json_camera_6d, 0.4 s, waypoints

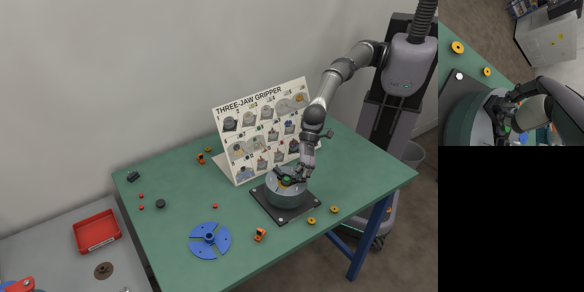R 267 97 1039, -27 74 61, -2 63 -77, 11, tips 13 27 104, 20 51 105, 6 51 105, -8 36 46. Base. Camera 1721, -5 -77 -64
{"arm": {"position": [0.267, 0.097, 1.039], "rotation": [0.962, 0.220, 0.161, -0.016, 0.634, -0.773], "gripper": 0.011, "thumb": [0.013, 0.027, 0.104], "index": [0.020, 0.051, 0.105], "middle": [0.006, 0.051, 0.105], "ring": [-0.008, 0.036, 0.046]}, "base": [0.000, 0.000, 0.000]}

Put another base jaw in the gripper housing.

{"arm": {"position": [0.270, 0.101, 1.044], "rotation": [0.944, 0.272, 0.185, -0.016, 0.601, -0.799], "gripper": 0.000, "thumb": [0.015, 0.046, 0.097], "index": [0.018, 0.038, 0.101], "middle": [0.004, 0.042, 0.101], "ring": [-0.008, 0.036, 0.046]}, "base": [0.000, 0.000, 0.000]}
